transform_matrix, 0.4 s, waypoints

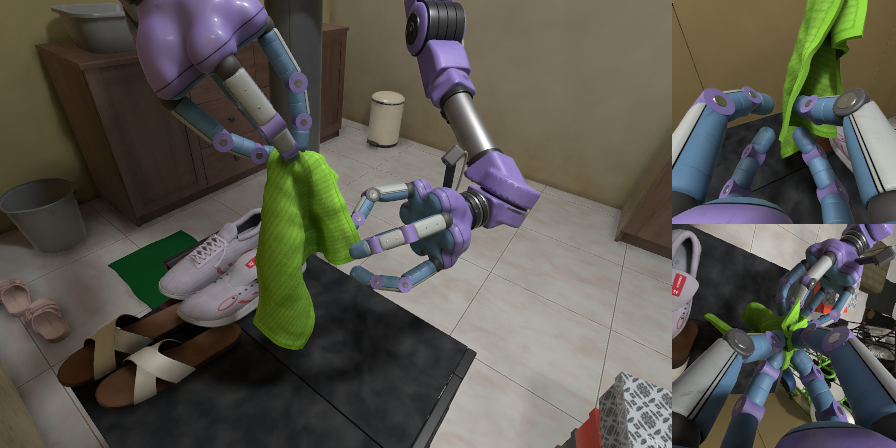R 661 -120 395, 3 54 -84, 98 17 14, 9, tips 0 -9 179, 16 6 180, 1 20 175, -8 2 178. L 708 -32 257, 18 -98 -9, -68 -20 70, 35, tips 0 26 179, 28 0 179, 0 -28 179, -28 0 179. Camera 1047 -163 572, -77 23 -60, 25 97 5
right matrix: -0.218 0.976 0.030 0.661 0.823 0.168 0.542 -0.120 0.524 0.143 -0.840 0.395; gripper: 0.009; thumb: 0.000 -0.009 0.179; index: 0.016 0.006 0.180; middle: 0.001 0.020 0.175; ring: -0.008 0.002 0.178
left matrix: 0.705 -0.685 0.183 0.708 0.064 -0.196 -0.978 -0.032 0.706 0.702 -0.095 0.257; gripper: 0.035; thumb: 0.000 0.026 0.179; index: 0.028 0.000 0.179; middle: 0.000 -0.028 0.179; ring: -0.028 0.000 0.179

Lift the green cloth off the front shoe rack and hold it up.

right matrix: -0.219 0.975 0.030 0.661 0.823 0.168 0.542 -0.121 0.524 0.143 -0.840 0.395; gripper: 0.000; thumb: 0.000 0.016 0.161; index: -0.023 0.000 0.152; middle: 0.000 -0.008 0.157; ring: 0.027 0.000 0.151
left matrix: 0.705 -0.685 0.183 0.708 0.064 -0.196 -0.978 -0.031 0.706 0.702 -0.095 0.257; gripper: 0.019; thumb: 0.000 0.017 0.179; index: 0.019 0.000 0.179; middle: 0.000 -0.021 0.179; ring: -0.019 0.000 0.179
